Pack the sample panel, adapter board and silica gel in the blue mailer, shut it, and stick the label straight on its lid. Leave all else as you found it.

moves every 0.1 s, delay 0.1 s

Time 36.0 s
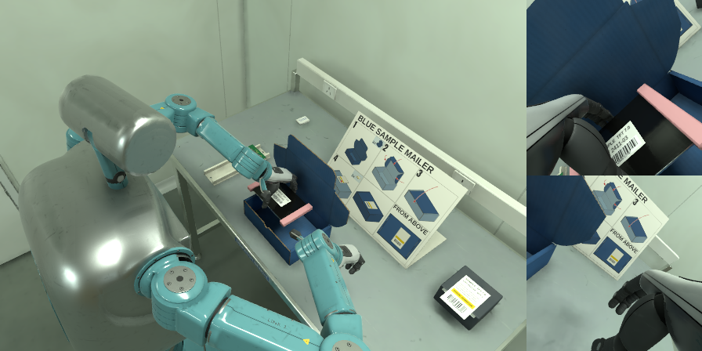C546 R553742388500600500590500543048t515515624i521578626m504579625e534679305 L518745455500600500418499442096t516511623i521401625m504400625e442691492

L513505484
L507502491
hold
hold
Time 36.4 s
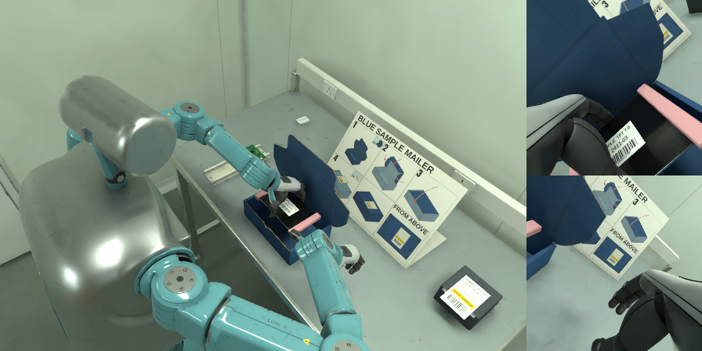C546 R553742388500600500590500543048t515515624i521578626m504579625e534679305 L522747449500600500418499442096t516511623i521401625m504400625e448693485

hold
L498507500
L497514499
L497520499
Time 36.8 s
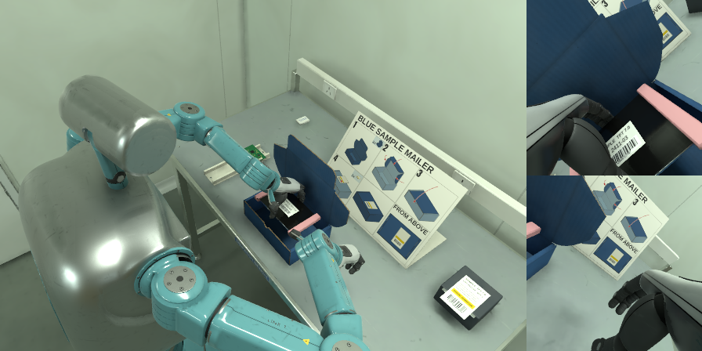C546 R553742388500600500590500543048t515515624i521578626m504579625e534679305 L522749449500600500418500442096t516511623i521401625m504400625e448693485

L498523500
L499525500e499510496
L500525500e500510495
L500524499e500511494
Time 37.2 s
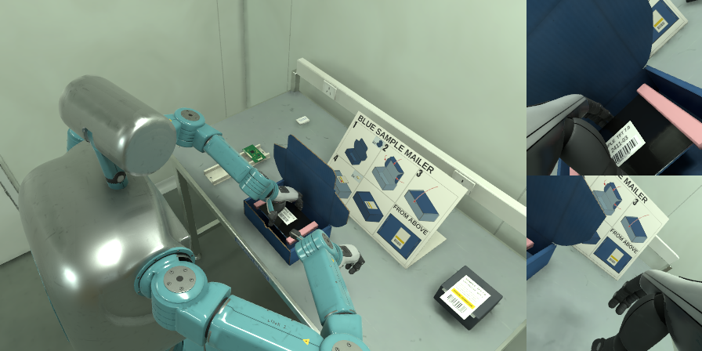C546 R553742388500600500590500543048t515515624i521578626m504579625e534679305 L521759449500600500418500442096t516511623i521401625m504400625e447698484

L499523500e499511494
L499519500e499509495
L500515500
L500510500t499484504
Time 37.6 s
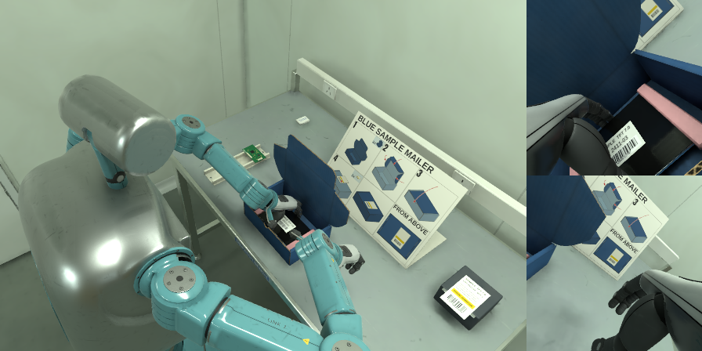C546 R553742388500600500590500543048t515515624i521578626m504579625e534679305 L521769448500600500418500442096t516511623i521401625m504400625e446702482

L500506500
L500503500
hold
R500501500
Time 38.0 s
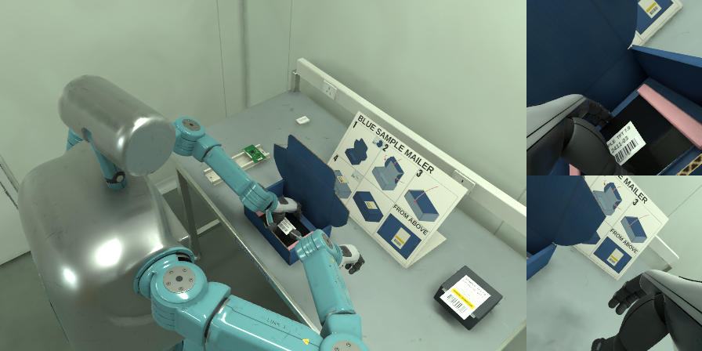C546 R553742388500600500590500543048t515515624i521578626m504579625e534679305 L521771448501600500418500442096t515512623i521401625m504401625e446704481

hold
Lt500488503i500507501m500504501
Lt500496501i500502500m500501500
L500502500500499501500t500501500i500499500m500499500
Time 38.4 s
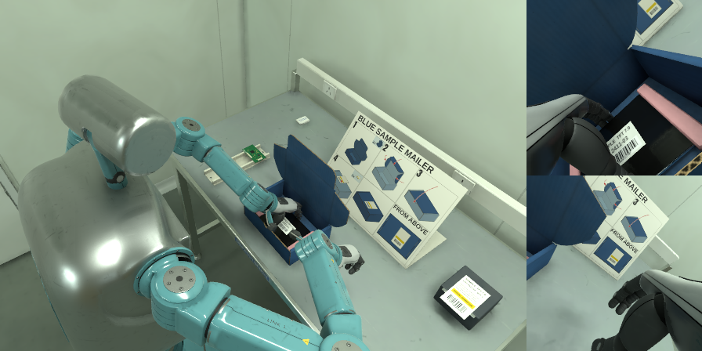C546 R553742388500600500590500543048t515515624i521578626m504579625e534679305 L521771448501600500418501442096t515512623i521401625m504401625e446704481

Li500499500
Lt500501499i500498500m500498500
Lt500502499i500498500m500497500
L500502501t500505497i500494499m500491500
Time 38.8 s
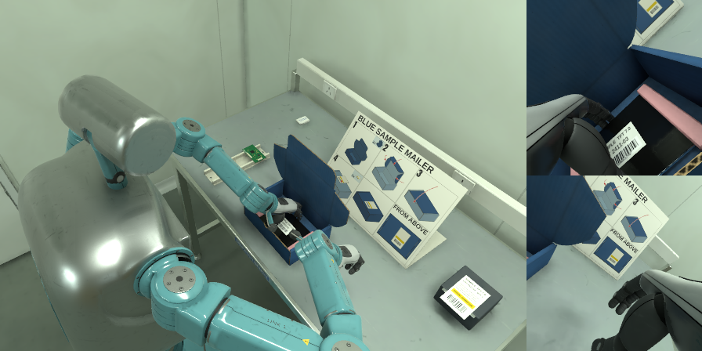C546 R553742388500600500590500543048t515515624i521578626m504579625e534679305 L521771448501600501419501442096t515514622i521399624m504400624e446704480

Li500493498m500489499
Lt500501499m500488499
Lt500497501i500498499
L499500500t500496502
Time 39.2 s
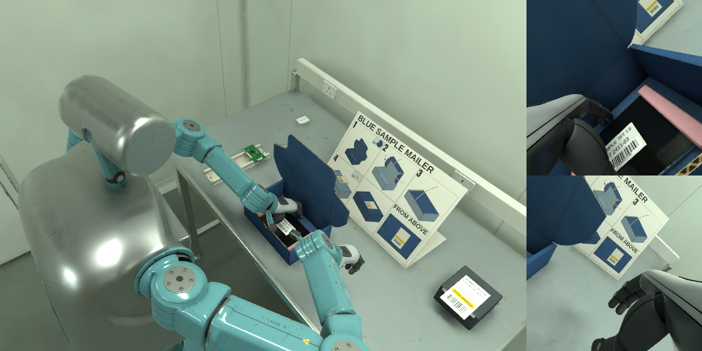C546 R553742388500600500590500543048t515515624i521578626m504579625e534679305 L521771448500600500419501442096t515517620i521392623m504389624e446704480

L499494500
L500486500t500499501m500501501
L500476500m500504501
L498469501e501483510
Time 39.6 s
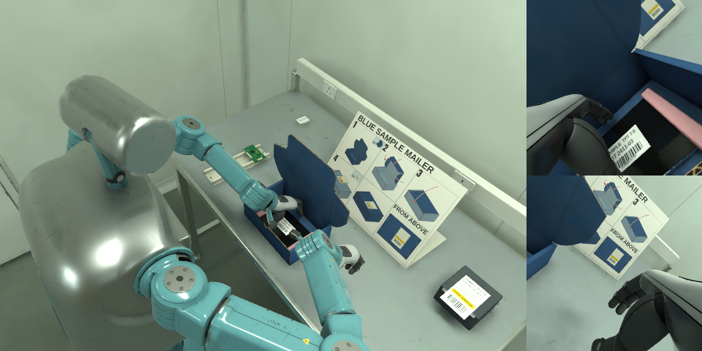C546 R553742388500600500590500543048t515515624i521578626m504579625e534679305 L521767448500600500419500442096t515515622i521392623m504387624e446703481

L494465506m500503500
L489465511
L481469519
L474476526
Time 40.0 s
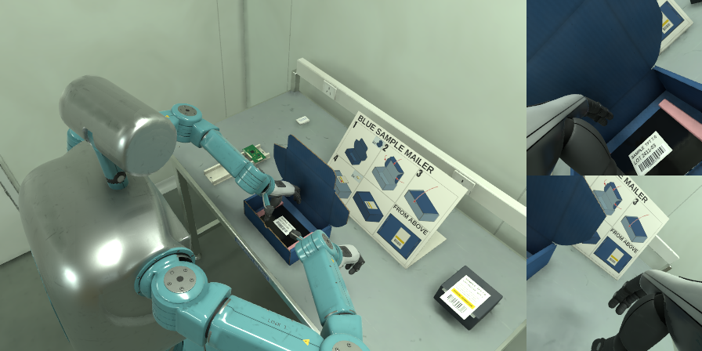C546 R553742388500600500590500543048t515515624i521578626m504579625e534680305 L517752452500600500419500442096t515514622i521392623m504391624e445696487

L470483534e465485529
L468489539e460486528
L468494542e455489526
L469497544e453491522
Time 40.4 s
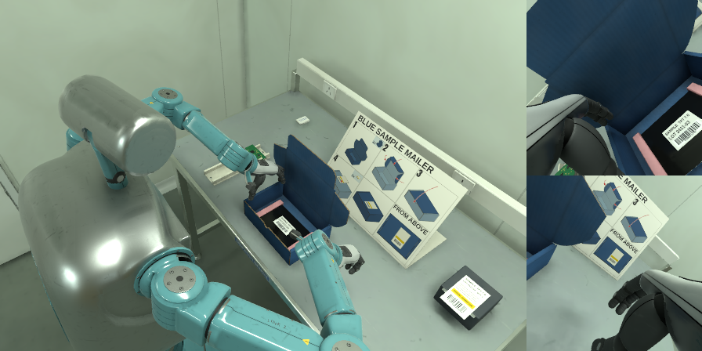C546 R553742388500600500590500543048t515515624i521578626m504579625e534679305 L505746467500600500419501442096t515514622i521392623m504391624e431690499

L472499545e454491517
L475500545e455491513
L480503545500501500500e462493508
L487506546e470494505
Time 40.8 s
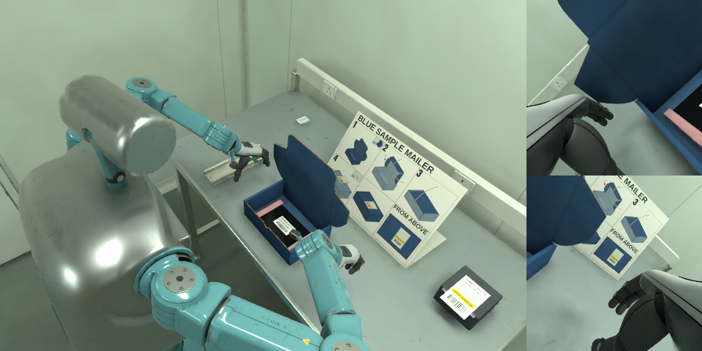C546 R553742388500600500590500543048t515515624i521578626m504579625e534679305 L493745486500600500419500442096t515514622i521392623m504391624e411686507

L496509547e481496503
L502510548500501500500
L506512548
L507512548
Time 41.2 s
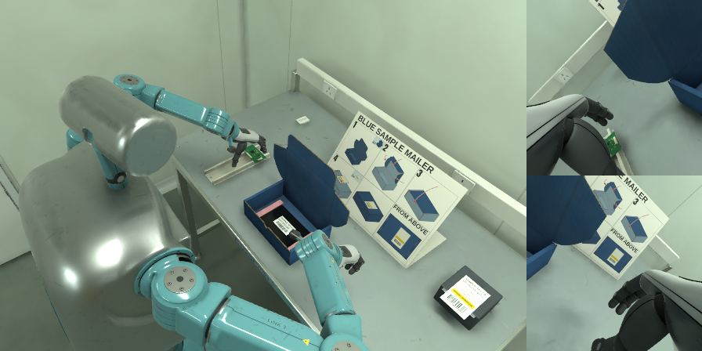C546 R553742388500600500590500543048t515515624i521578626m504579625e534680305 L492749507500600500418500443096t515514622i521392623m504391624e402685508

L507512545500501500500
L507511543
L506510537
L505508529
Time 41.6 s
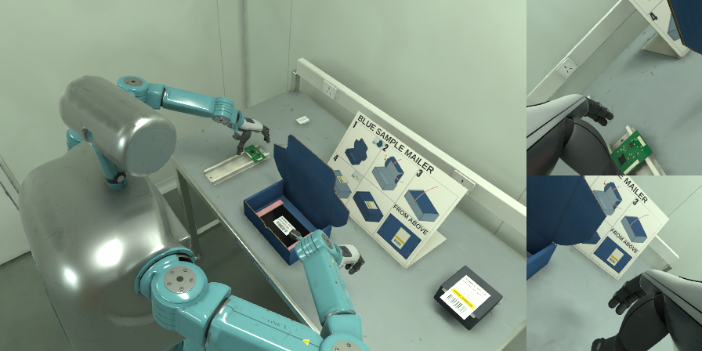C546 R553742388500600500590500543048t515515624i521578626m504579625e534680305 L495754526500600499417499444096t515514622i521392623m504391624e404686508

L502504516
L501501505
hold
hold
L499507499t500497501i500502501m500503501
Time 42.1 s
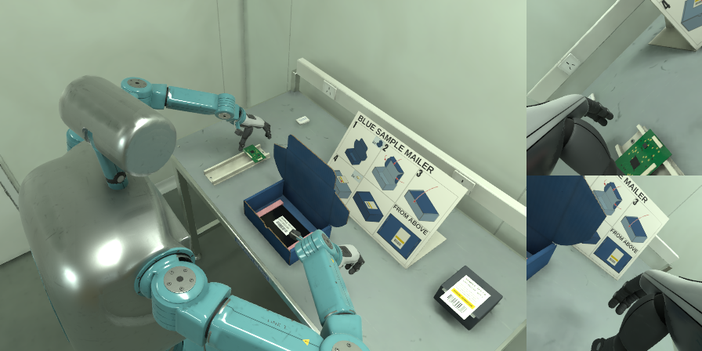C546 R553742388500600500590500543048t515515624i521578626m504579625e534680305 L496756532500600500417500444096t515514622i521392623m504391624e407687507

L498514499t500492502i500507503m500509501
L498519499500499500500t500489502i500510503m500512501e503505498
L498520499500498500500i500510502m500511501
L499517499t500493500i500509500m500512500
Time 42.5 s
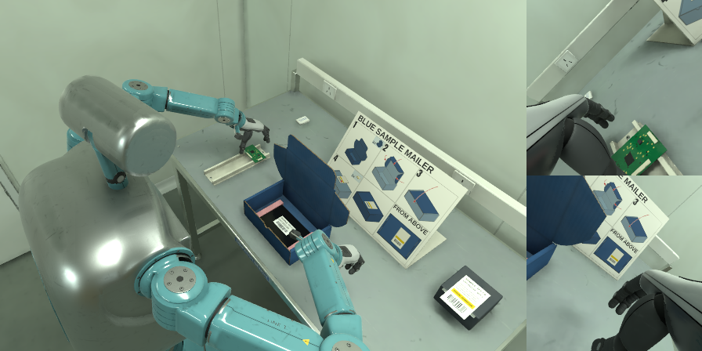C546 R553742388500600500590500543048t515515624i521578626m504579625e534680305 L496761532500600500417500444094t515507624i521398625m504399625e407689507

L499515499500499500500t500490500i500511500m500512500
L500511500t500489500i500511500m500504500
L500507500t500494500i500505500m500505500
Lt500499500i500499500m500501500
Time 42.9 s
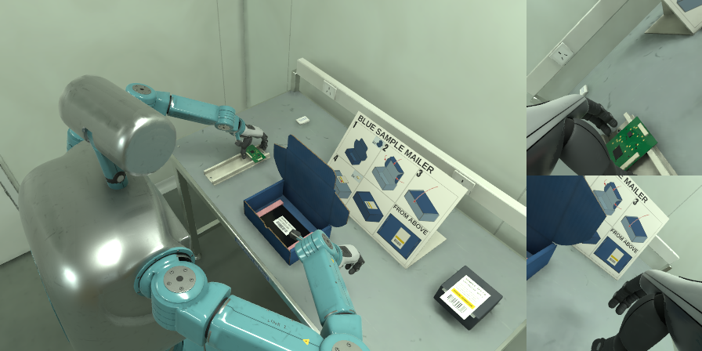C546 R553742388500600500590500543048t515515624i521578626m504579625e534680305 L495767531500600500418500442069t515496624i521411626m504412625e409691506

Lt500496501i500501500m500504500
Lt500498500m500501500
Lt500496500i500502500
Lt500500499i500501500m500502500
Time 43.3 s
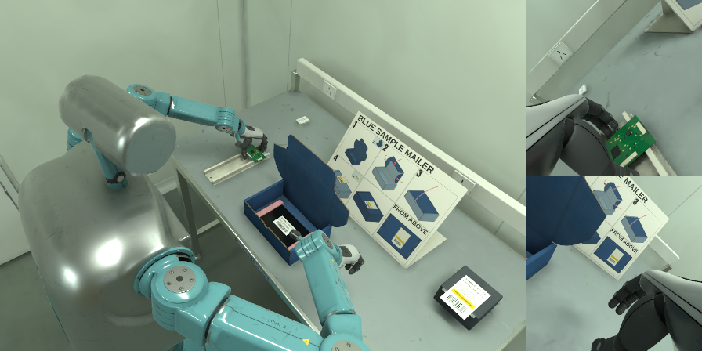C546 R553742388500600500590500543048t515515624i521578626m504579625e534679305 L495768531500600500418500442063t515492625i521413626m504415626e409692506

Lt500496500i500504500m500505500
Lt500495500
Li500504500m500505500
Lt500496500i500505500m500505500
Lt500496500m500505500
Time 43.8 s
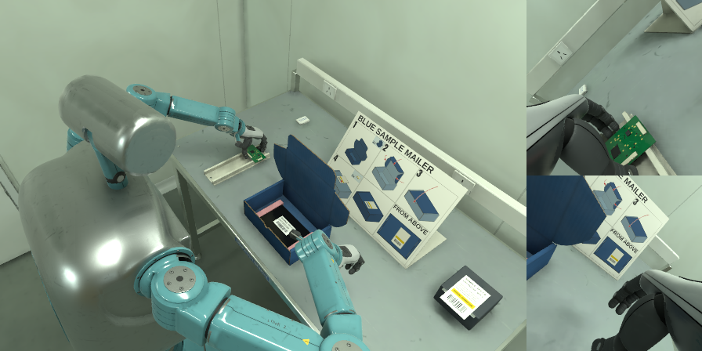C546 R553742388500600500590500543048t515515624i521578626m504579625e534679305 L495768531500600500418500442053t515487624i521418626m504419626e409692506

Lt500496500i500505500m500505500
Lt500501500i500505500m500501500
Li500506500
Lt500497500i500501500m500502500
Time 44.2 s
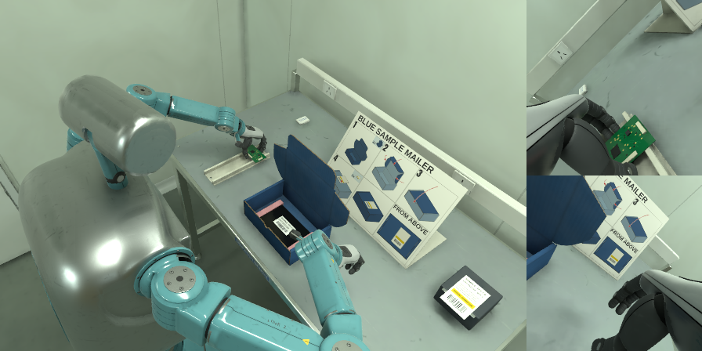C546 R553742388500600500590500543048t515515624i521578626m504579625e534679305 L495768531500600500418500442048t516486624i521423626m504423626e409692506

Lt500491499i500502499m500503499
Lt500490499
Li500504499m500503499
L500496500m500504499
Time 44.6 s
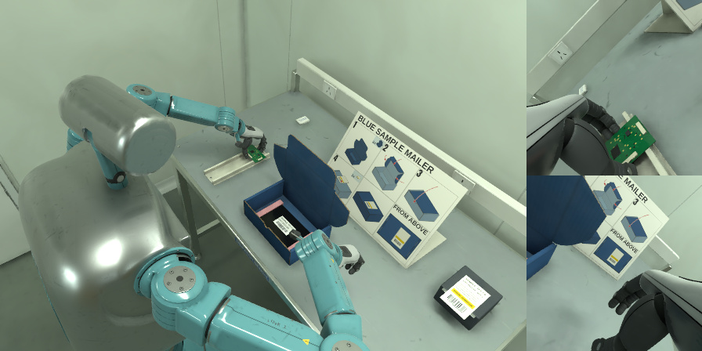C546 R553742388500600500590500543048t515515624i521578626m504579625e534679305 L495768531500600500418500442046t515485624i521423625m504423626e409692506

L500491499
L498484498
L496479497
L494474494
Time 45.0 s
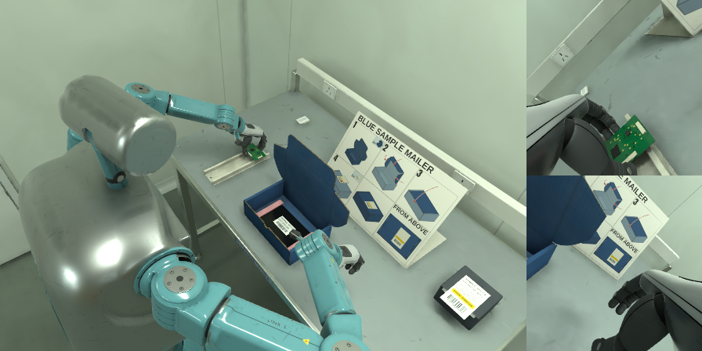C546 R553742388500600500590500543048t515515624i521578626m504579625e534679305 L495765531500600500418500442046t515485624i521423625m504424625e407690507

L493473489
L493474481
L493477472e488488503
L494482463
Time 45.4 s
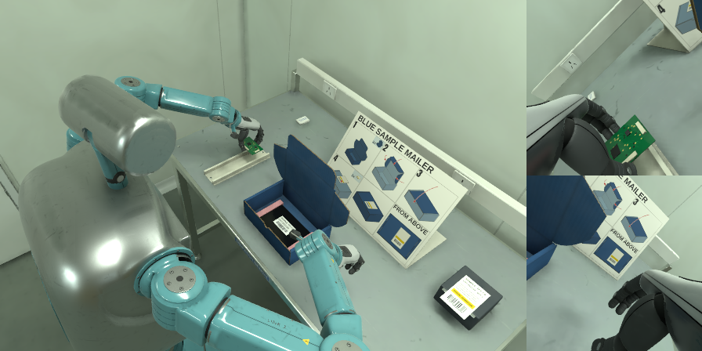C546 R553742388500600500590500543048t515515624i521578626m504579625e534679305 L492753526500600500418500442046t515485624i521423625m504424625e401686508

L496487455
L499490451
L502492451
L507494452
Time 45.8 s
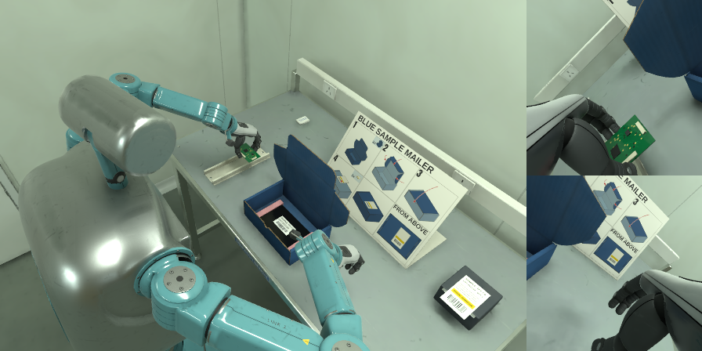C546 R553742388500600500590500543048t515515624i521578626m504579625e534680305 L490747508500600500418500442046t515485624i521423625m504424625e399684509

L513496453e527503497
L520499454e535504495
L525500456e541507491
L527501457e544508487
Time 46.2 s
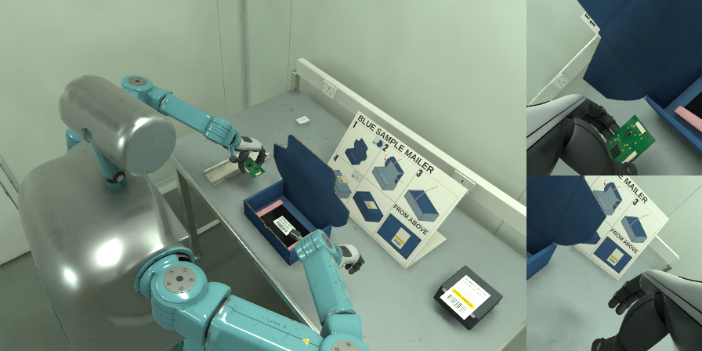C546 R553742388500600500590500543048t515515624i521578626m504579625e534679305 L495745487500600500418500442046t515485624i521423625m504424625e410686507

L528501458e544508484
L528503459e543508481
L527506460500501500500e540509478
L524511465e534511477
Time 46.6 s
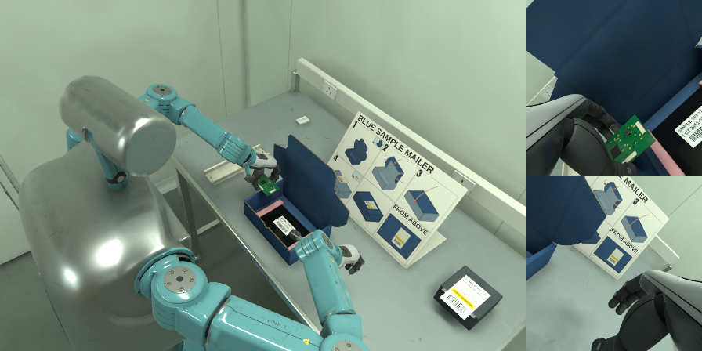C546 R553742388500600500590500543048t515515624i521578626m504579625e534680305 L507746469500600500418500442046t515485624i521423625m504424625e429689500

L520517470e527512478
L515523478e519514481
R500500500 L511527485e512515485
L506529491
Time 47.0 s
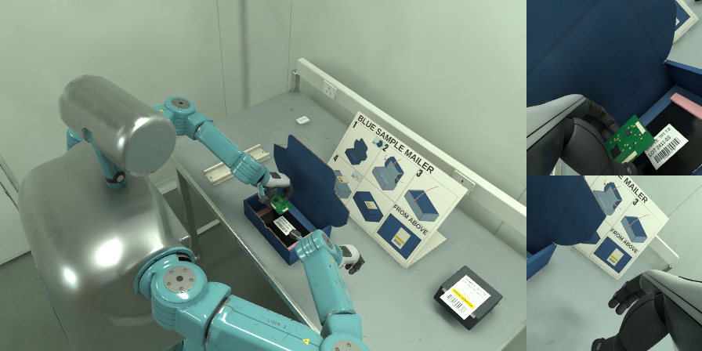C546 R553742388500600500590500543048t515515624i521578626m504579625e534679305 L516753456499600500418499443046t515485624i521423625m504424625e441694491

L503527496
L501523498
L500519500
L500513500
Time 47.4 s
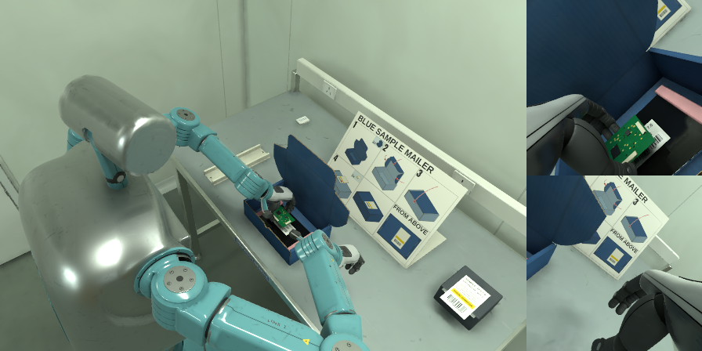C546 R553742388500600500590500543048t515515624i521578626m504579625e534679305 L517764453499600500418499443046t515485624i521423625m504424625e442700487

L500508500
L500504500
hold
hold
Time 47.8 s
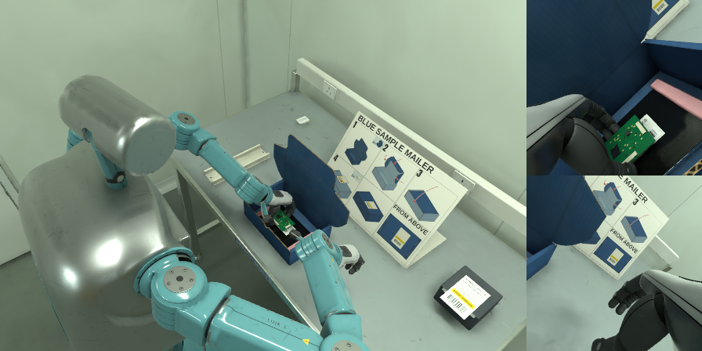C546 R553742388500600500590500543048t515515624i521578626m504579625e534679305 L517768453500600500418500443046t515485624i521424625m504424625e442703486

Lt501496500i500502500m500502500
Lt500501500i500501500m500501500
Li500499500m500499500
Lt500501500i500498500m500498500
Lt500502500i500497500m500497500
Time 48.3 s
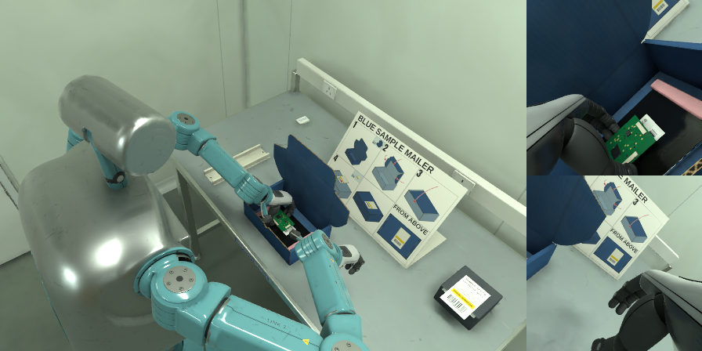C546 R553742388500600500590500543048t515515624i521578626m504579625e534679305 L517768453500600500418500443048t516486624i521423625m504424625e442703486

Lt500503500i500496500m500496500
Lt500508500i500491500m500490500
Lt500509500i500490500m500489500
Lt500508500i500491500m500490500
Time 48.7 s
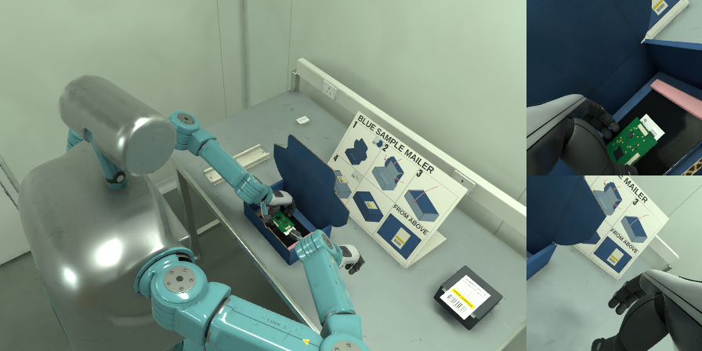C546 R553742388500600500590500543048t515515624i521578626m504579625e534679305 L517768453500600500418500443055t515489624i521419625m504419625e442703486

Lt500502500m500493500
L500498500t500498500i500501500
L500492500i500503500m500498500
L500483501t500496500m500501500e502489505
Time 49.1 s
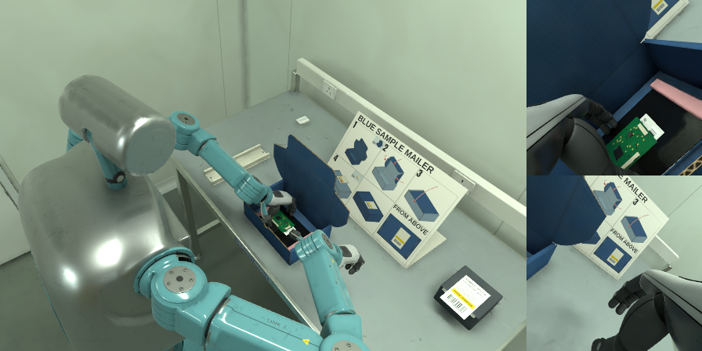C546 R553742388500600500590500543048t515515624i521578626m504579625e534679305 L517768453500600500418500443070t515495624i521410625m504409625e442703486

L500474500t500493500i500504500m500505500
L499468502t500499500i500501500
L496465505t500501500
L489468510
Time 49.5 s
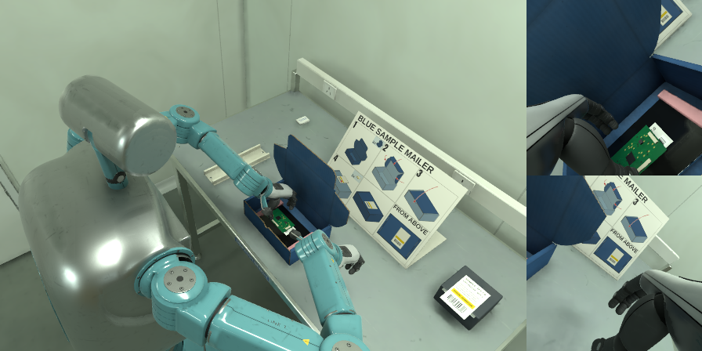C546 R553742388500600500590500543048t515515624i521578626m504579625e534680305 L517758453500600500418500443061t516490624i521415625m504413625e442697488

L482474517500499500500e483483518
L475482527500498500500e474485522
L469490534500497501500e465490524
L466496539500495501500e460494522
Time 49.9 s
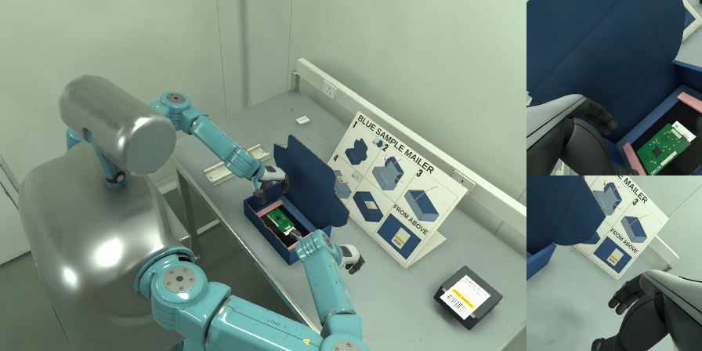C546 R553742388500600500590500543048t515515624i521578626m504579625e534679305 L510746461501600500419500442063t515492624i521414625m504414625e435691496

L466499541500493500500e458494519
L466501542500492500500e456494516
L466501542500492501500e456494513
L466501542500492501500e456493510
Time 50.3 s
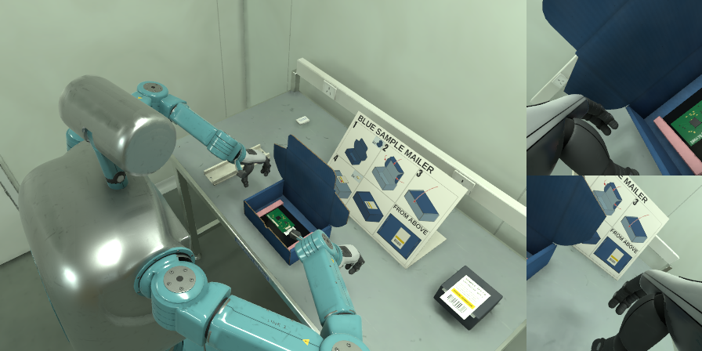C546 R553742388500600500590500543048t515515624i521578626m504579625e534679305 L495745479501600500425500434063t515492624i521414625m504414625e417688505

L466501542500492500500e456492507
L466501542500492500500e456491505
L466501542500492500500e459490502
L466501542500492500500
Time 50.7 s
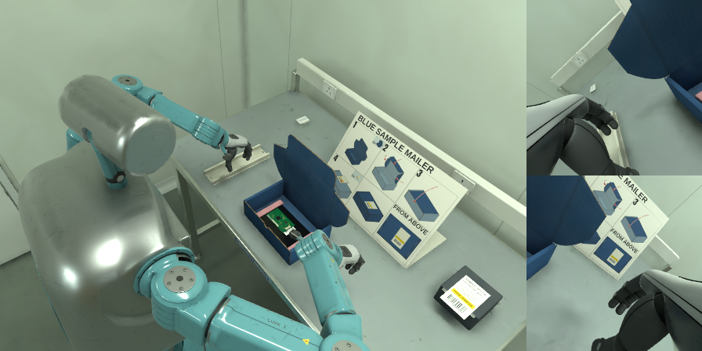C546 R553742388500600500590500543048t515515624i521578626m504579625e534679305 L481746497500600500433500426063t515492624i521414625m504414625e398685509

L466500542500492500500
L466501542500492500500
L466501542500492501500
L466501542500492501500
